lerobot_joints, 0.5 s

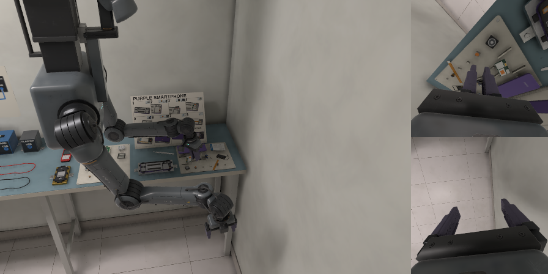R joints 18 -5 17 84 38 -99 34, 515 -317 56, 11 24 -97, 99 5 13, 94. L joints 7 3 -13 96 -5 -90 54, 505 177 58, 22 4 -97, -58 81 -10, 17. Torso joints 561. Base. Camera 239 -1137 1106, 19 80 -56, 98 -21 3
{"right_j1.pos": 17.7, "right_j2.pos": -4.5, "right_j3.pos": 16.6, "right_j4.pos": 84.2, "right_j5.pos": 37.9, "right_j6.pos": -99.2, "right_j7.pos": 33.8, "right_grip.pos": 100, "left_j1.pos": 7.0, "left_j2.pos": 3.4, "left_j3.pos": -13.3, "left_j4.pos": 96.1, "left_j5.pos": -5.0, "left_j6.pos": -90.2, "left_j7.pos": 54.5, "left_grip.pos": 18, "t1.pos": 560.8, "forward.pos": 0.0, "left.pos": 0.0, "turn_left.pos": 0.0}

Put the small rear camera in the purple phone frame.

{"right_j1.pos": 17.7, "right_j2.pos": -4.5, "right_j3.pos": 16.6, "right_j4.pos": 84.1, "right_j5.pos": 37.9, "right_j6.pos": -99.3, "right_j7.pos": 33.8, "right_grip.pos": 100, "left_j1.pos": 18.4, "left_j2.pos": 3.5, "left_j3.pos": -11.1, "left_j4.pos": 80.7, "left_j5.pos": -22.0, "left_j6.pos": -75.0, "left_j7.pos": 33.1, "left_grip.pos": 18, "t1.pos": 560.7, "forward.pos": 0.0, "left.pos": 0.0, "turn_left.pos": 0.0}
